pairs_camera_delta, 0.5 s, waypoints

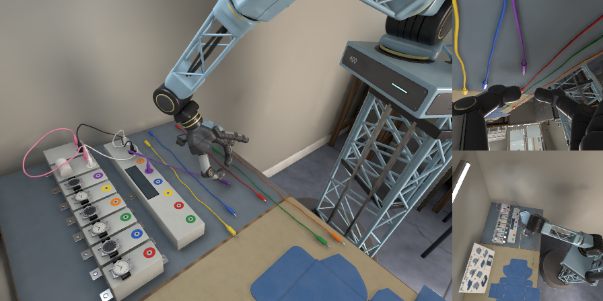R -1 58 827, 50 74 44, 39 -65 65, 21, tips 0 -23 158, 30 124 157, 0 21 160, -30 124 157. Base. Camera 612, 9 -79 -61

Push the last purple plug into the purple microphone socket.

position x=-2 y=+19 z=+15 rotation rx=+0.3 ry=+0.6 rz=+0.4 thumb thumb_x=+0 thumb_y=-1 thumb_z=+0 index index_x=+0 index_y=+0 index_z=+1 middle middle_x=+0 middle_y=+1 middle_z=+0 | base forward=+0 left=+0 turn_left=+0.0
